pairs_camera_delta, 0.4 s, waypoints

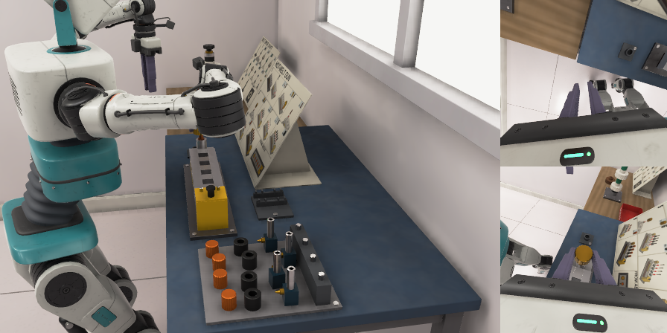R -141 -116 1384, -22 36 91, 94 -15 29, 41. L -328 -261 1612, 1 91 42, 56 35 -75, 21. Base. Camera 627, -1 -90 -43

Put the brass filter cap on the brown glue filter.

R: position x=+1 y=+10 z=+2 rotation rx=+0.1 ry=+0.0 rz=+0.0 grip=-10 | L: position x=+0 y=+0 z=+0 | base forward=+0 left=+0 turn_left=+0.0
